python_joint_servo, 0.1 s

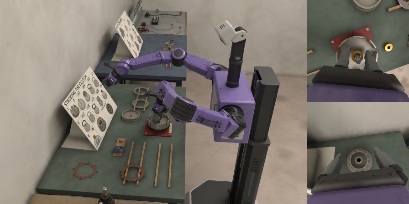R joints 106 30 55 51 94 41 9, 802 -304 71, 71 4 -71, 5 -100 0, 94. L joints 124 27 68 116 84 73 34, 427 7 65, 20 -16 -97, -50 -87 4, 44. Torso joints 615. Base. Camera 332 1481 1065, 7 -85 -52, -100 -8 1
right.servo_j([1.853, 0.522, 0.964, 0.896, 1.635, 0.718, 0.151])
right.gripper.move(0.094)
left.servo_j([2.164, 0.473, 1.182, 2.033, 1.473, 1.274, 0.588])
left.gripper.move(0.044)
torso.move(0.615)
base.move(0.000, 0.000, 0.000)

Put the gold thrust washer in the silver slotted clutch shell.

right.servo_j([1.852, 0.522, 0.965, 0.895, 1.635, 0.717, 0.150])
left.servo_j([2.163, 0.469, 1.182, 2.026, 1.478, 1.280, 0.582])
